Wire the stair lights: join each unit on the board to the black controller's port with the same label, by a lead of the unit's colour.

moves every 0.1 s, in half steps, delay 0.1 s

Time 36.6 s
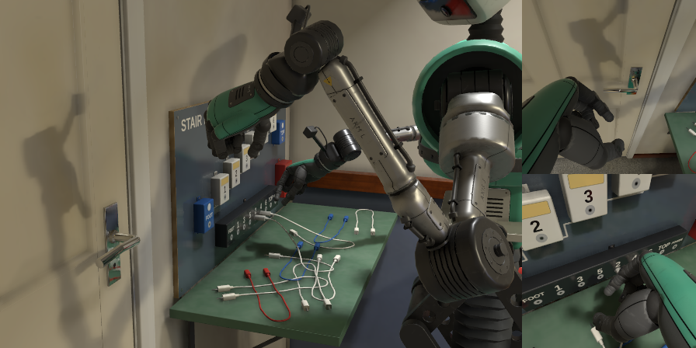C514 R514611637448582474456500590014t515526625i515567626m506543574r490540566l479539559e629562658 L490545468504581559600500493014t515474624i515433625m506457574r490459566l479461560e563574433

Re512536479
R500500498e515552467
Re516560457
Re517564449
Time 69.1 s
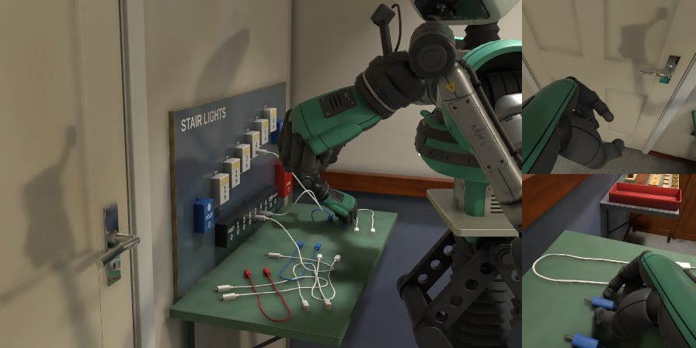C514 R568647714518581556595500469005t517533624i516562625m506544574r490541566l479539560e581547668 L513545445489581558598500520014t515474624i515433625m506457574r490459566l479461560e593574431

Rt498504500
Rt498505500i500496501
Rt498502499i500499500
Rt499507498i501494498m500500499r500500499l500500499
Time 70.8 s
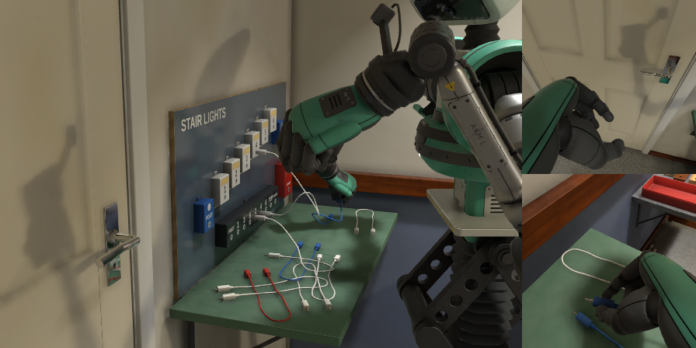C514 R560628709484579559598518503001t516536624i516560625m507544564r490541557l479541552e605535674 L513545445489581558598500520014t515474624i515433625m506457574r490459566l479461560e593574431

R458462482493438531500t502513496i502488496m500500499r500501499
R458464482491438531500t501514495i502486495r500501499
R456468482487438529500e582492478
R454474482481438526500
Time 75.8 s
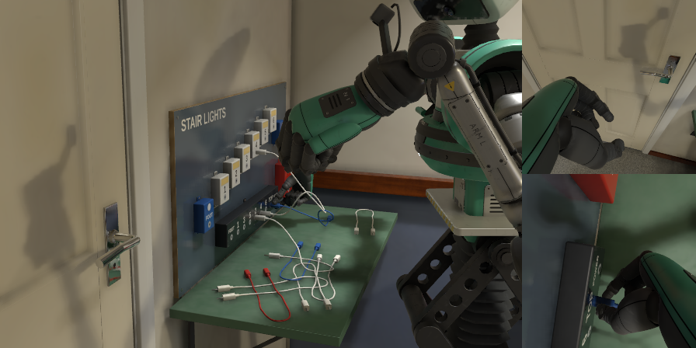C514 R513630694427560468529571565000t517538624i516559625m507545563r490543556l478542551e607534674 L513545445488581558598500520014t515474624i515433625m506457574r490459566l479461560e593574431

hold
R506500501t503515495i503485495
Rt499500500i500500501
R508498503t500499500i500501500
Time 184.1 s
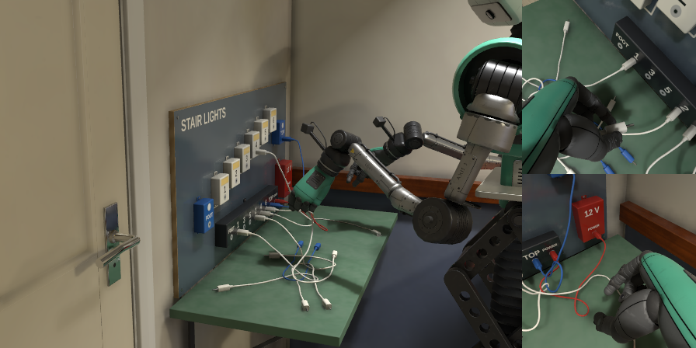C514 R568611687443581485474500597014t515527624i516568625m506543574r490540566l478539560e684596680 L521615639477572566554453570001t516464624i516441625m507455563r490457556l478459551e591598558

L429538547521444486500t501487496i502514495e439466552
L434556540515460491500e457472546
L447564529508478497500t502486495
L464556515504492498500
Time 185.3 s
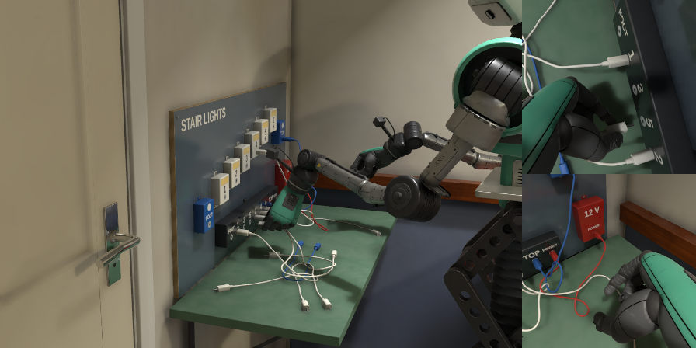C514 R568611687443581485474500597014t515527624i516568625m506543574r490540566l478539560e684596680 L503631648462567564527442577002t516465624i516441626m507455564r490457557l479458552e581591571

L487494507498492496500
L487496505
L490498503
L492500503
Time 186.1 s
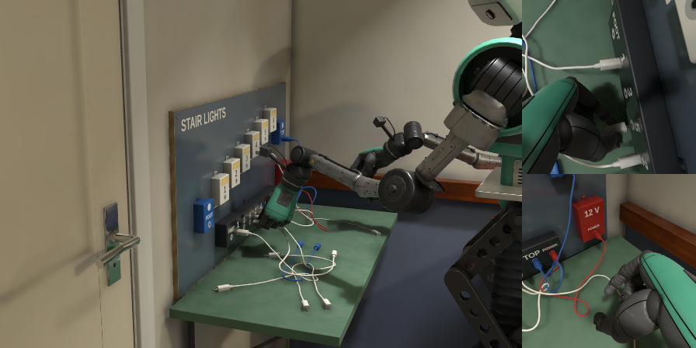C514 R568611687443581485474500597014t515527624i516568625m506543574r490540566l478539560e684596680 L500630650461568562523442578001t516465624i516441626m507455565r490457557l479458552e579589575

L498500502t502488497i502512496m500500499
L496500504t503481493i503519492
L491498505t504472488i505526487
L487498505t505470486i506529485m500500499
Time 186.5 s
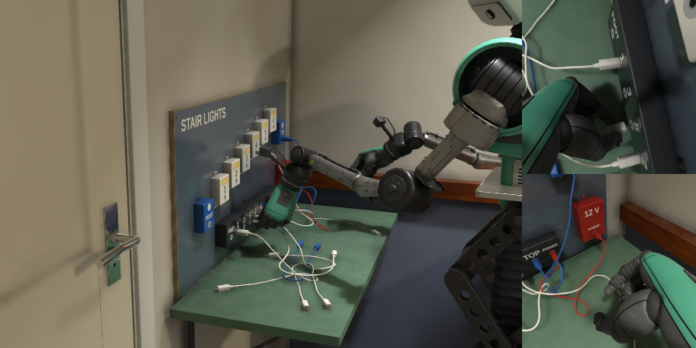C514 R568611687443581485474500597014t515527624i516568625m506543574r490540566l478539560e684596680 L500630650461568562523442578000t516464624i516442625m507455564r490457557l479458552e579588576

L485498507r499500499l500500499
L487498507m500500499
L485498509
L483498508
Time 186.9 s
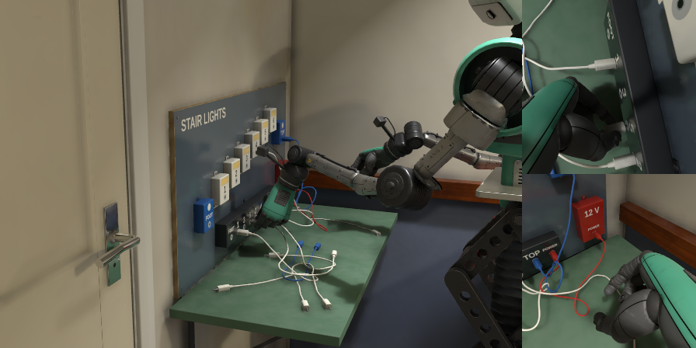C514 R569611687443581485474500597014t515527624i516568625m506543574r490540566l478539560e684596680 L498630651461568562523442578000t515463624i516441625m507455563r489457556l478458551e578587577

L481496510
hold
hold
L489498507t507473488
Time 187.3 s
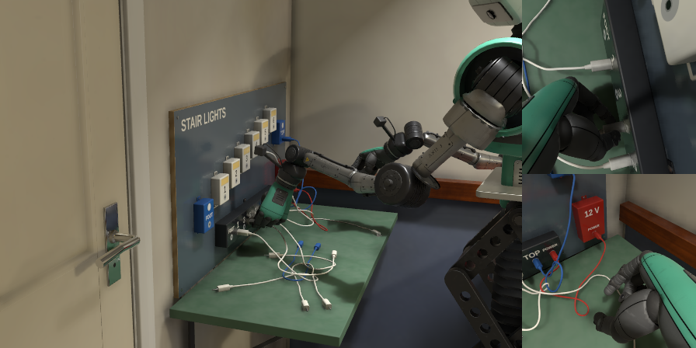C514 R569611687443581485474500597014t515527624i516568625m506543574r490540566l478539560e684596680 L497630651461568562522442578000t515462624i516441625m507455563r489457556l478458551e577586578

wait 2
L487500507
L489500505
L494500501
L500502500
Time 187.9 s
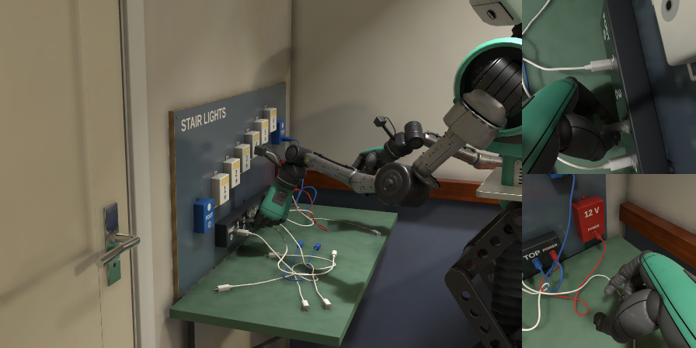C514 R569611687443581485474500597014t515527624i516568625m506543574r490540566l478539560e684596680 L497630651461568562523442578000t515462624i516441625m507455563r489457556l478458551e577586577

L502502498
L504502498
L504502498
hold
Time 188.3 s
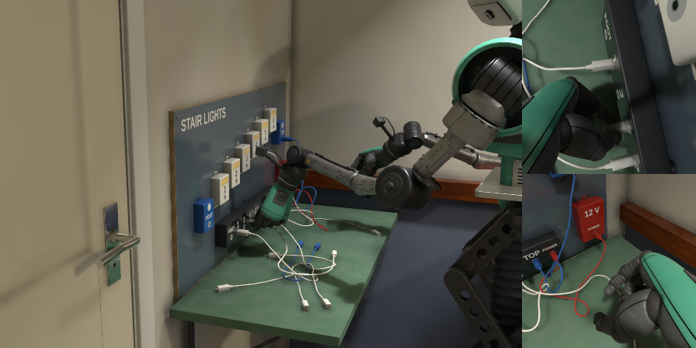C514 R568611687443581485474500597014t515527624i516568625m506543574r490540566l478539560e684596680 L498630651461568562523442578000t516463624i516441625m507455563r489457556l478458551e578587577

hold
L502500498t503485495i503516494
L502498498t499500500i499500500
L502496496t500501500i500499500
L505492494t500501500i499498500
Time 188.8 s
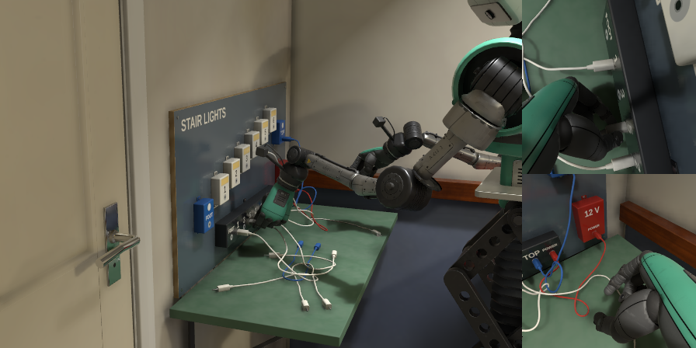C514 R568611687443581485474500597014t515527624i516568625m506543574r490540566l478539560e684596680 L498630650461568562523442578002t517465625i516440626m507455563r489457556l478458551e578587576

L511478487t500501499i500498499
L523460474500502500500t500502499e503512466
L548440460496514502500t499508500i499493500m500500502r500501502l500500502
L573434449489526505500i499495501m500501507r500502506l500501503
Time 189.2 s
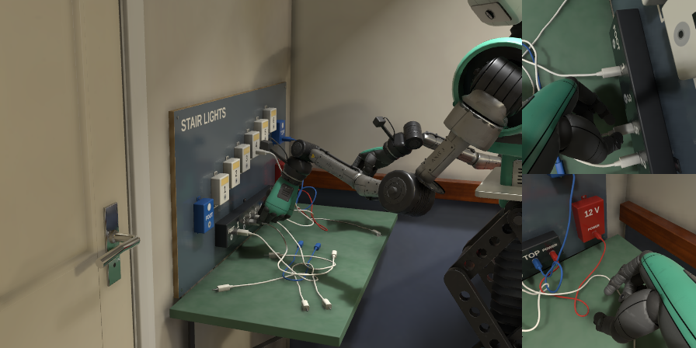C514 R568611687443581484474500596014t515527624i516568625m506543574r490540566l478539560e684596680 L503622645463568563526443578007t516468624i516437625m507455564r490458557l478458551e580590569

L593448449483542508500m500500505l501503504
L601470455479556512500i500499500m500500503l501502505e521520404
L592490467478562516500t499501500m500501504r500500502l500500503e514506399
L577502473478566518500m499501505r500500502l500500503
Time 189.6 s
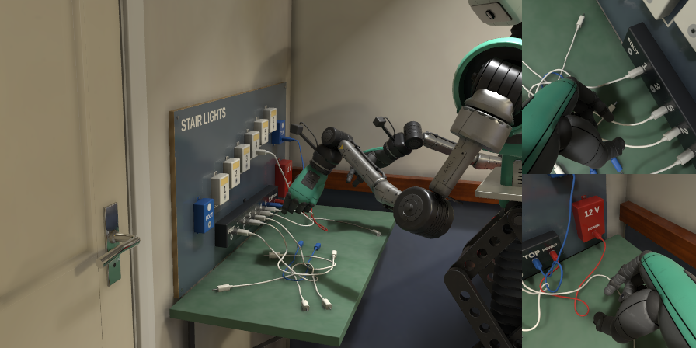C514 R568611687443581484474500596014t515527624i516568625m506543574r490540566l478539560e684597680 L523615635479574564558457569013t516473624i515433625m507456569r490459563l478461557e584595549

L562508478480568520500r500500502
L556512481484566523500r500500502
L550516483490566525500m500499501r500500502l501500501
L548520482492566525500e501460406
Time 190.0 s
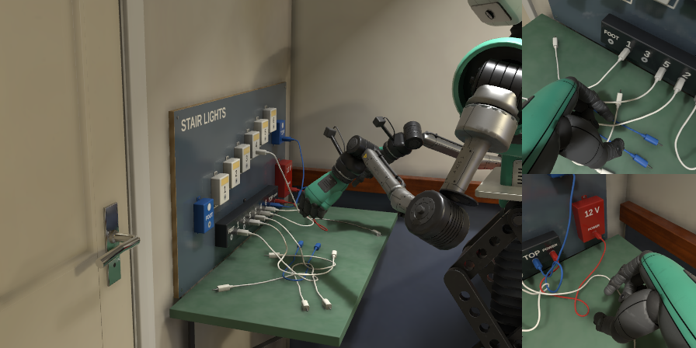C514 R568611687443581484474500596014t515527624i516568625m506543574r490540566l478539560e684596680 L535618630496580560590477537014t515473624i515432625m506457573r490460565l478461559e585591530

L546530482495566528500e499450407
L544540484497564528500m500500501
L537560487502554522500
L527576489502540516500
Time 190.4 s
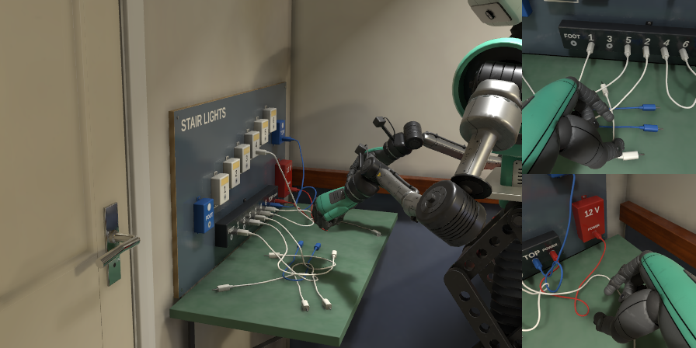C514 R568611687443581485474500596014t515527624i516568625m506543574r490540566l478539560e684597680 L545626627507581558600496494014t515473624i515432625m506457574r490460566l479461559e585581514

L515572493503522508500
L506554497502508502500
L500528500
hold
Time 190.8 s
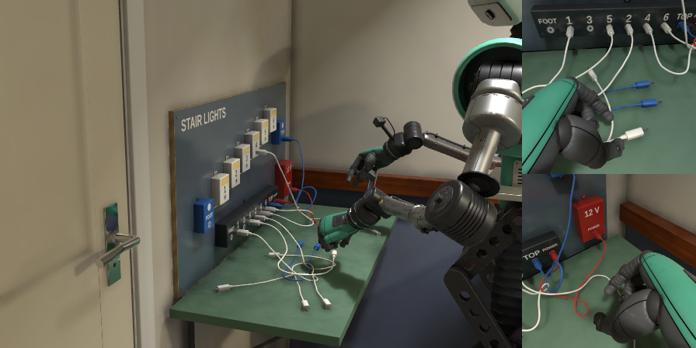C514 R568611687443581485474500597014t515527624i516568625m506543574r490540566l478539560e684597680 L547638626510581558599500483014t515473624i515432625m506457574r490460566l479461559e588582512

hold
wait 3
L498498500
hold
hold
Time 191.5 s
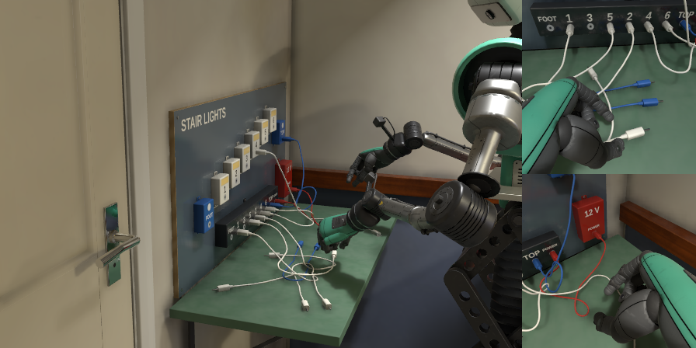C514 R568611687443581485474500597014t515527624i516568625m506543574r490540566l478539560e684597680 L546638626510581558599500484014t515473624i515432625m506457574r490460566l479461559e588582512

hold
L503506512t500498500i500502500
L504514526500502502500t501490498i501510498m500500498r500500499l500500499
L505522535t500498500i500503500m500499500r501500500l500500501
L505526535t501490497i501510497m500500498r500500498l500500499e501522534
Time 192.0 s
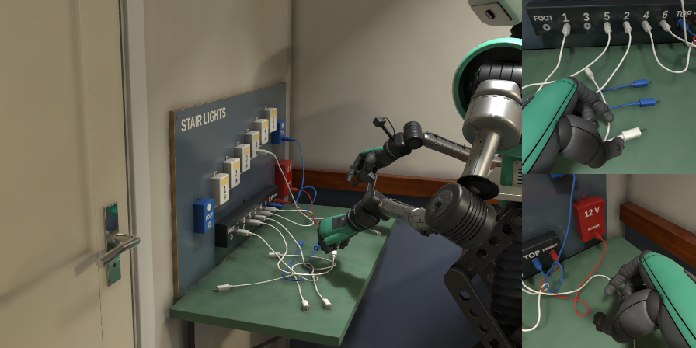C514 R568611687443581485474500597014t515527624i516568625m506543574r490540566l478539560e684597680 L547640629510581558598500483006t515468623i516438625m506457573r490460565l479461559e589586517

L503528528t499504501i499496501m500500501r500500501l500500501
L502528518
L501522510
L502516504
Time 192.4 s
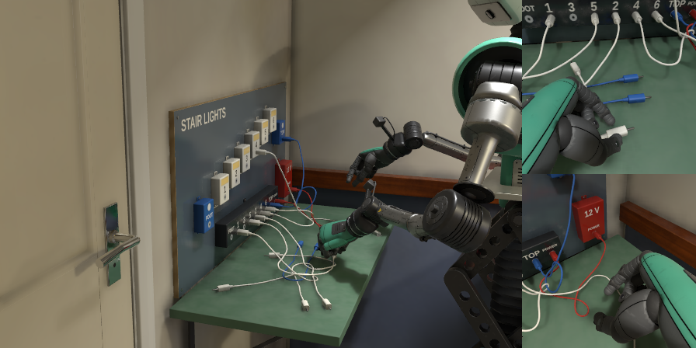C514 R568611687443581485474500597014t515527624i516568625m506543574r490540566l478539560e684596680 L548646634510581558598500483009t515470624i515436625m506456574r490460566l478461560e590589522

hold
Lt500501500
L500504500498500500500
hold
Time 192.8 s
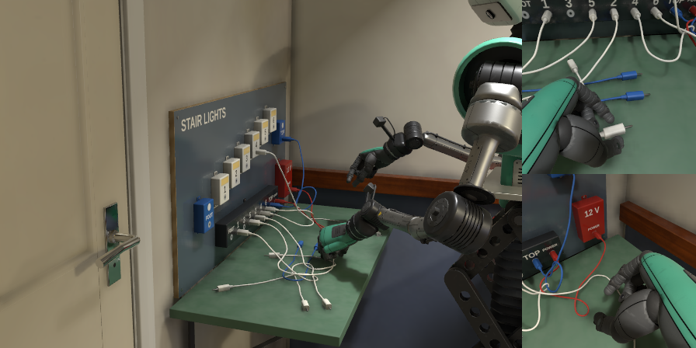C514 R568611687443581485474500597014t515527624i516568625m506543574r490540566l478539560e684596680 L548647635510581558598501482010t516471624i515435625m506456574r490460566l478461560e590589522

Lt499502501
Lt499499500i500502500
Lt499496500i500505500
L500506498t499495500
Li500505500
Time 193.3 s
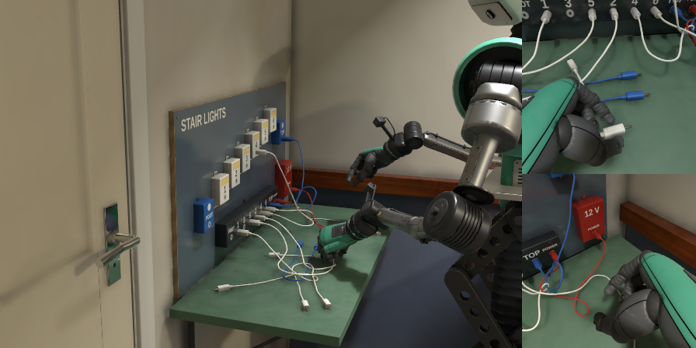C514 R568611687443581485474500597014t515527624i516568625m506543574r490540566l478539560e684596680 L548647635510581558598501482006t516469624i515439626m506456574r490460566l478461560e590589522

Lt499495500i501505500
Lt499495500i501506500
Lt499499500i501503500
Lt499494498i501506498m500500499r500500499l501500499
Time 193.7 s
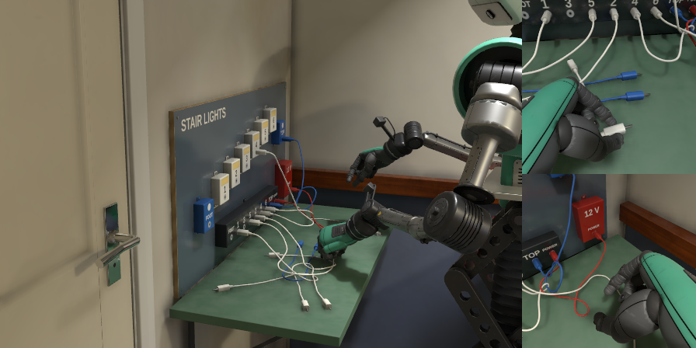C514 R568611687443581485474500597014t515527624i516568625m506543574r490540566l478539560e684596680 L548647635510581558598501482002t517467625i516442626m506456574r490460566l478461560e590589522

Lt499489496i501511496m500500497r500500497l501500497
Lt500484494i502514494
Lm500500497r500500497l501500497
Lt500484495i503515495m500500497r500500497l501500497
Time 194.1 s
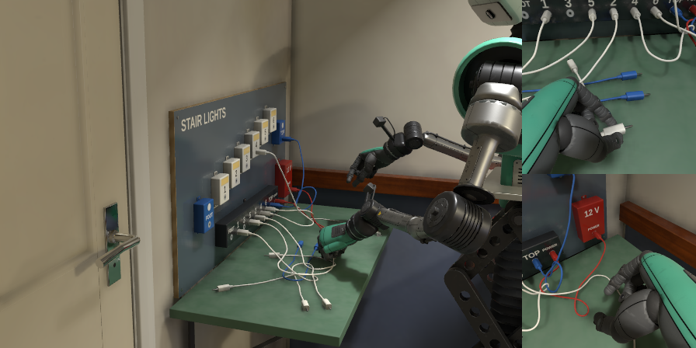C514 R568611687443581485474500597014t515527624i516568625m506543574r490540566l478539560e684596680 L548647635510581558598501482001t517465624i516443625m506456571r490460563l479461557e590590522

Lt500485495m500500497
L502502498m500500497r500500497l500500498
L500488498i501515494m500500497l500500498
L500468498m500500497r500499497l500500498
